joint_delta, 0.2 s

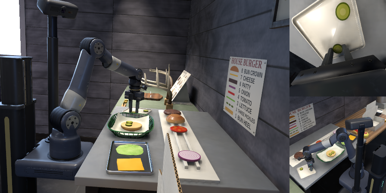R joints -50 28 81 -1 71 -14, 354 344 18, 1 -1 -100, 90 -43 1, 33. Torso joints 349. Base. Camera 444 -1068 391, -2 98 -19, 100 3 6

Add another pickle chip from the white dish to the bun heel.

R500500500500500500493 B500500500
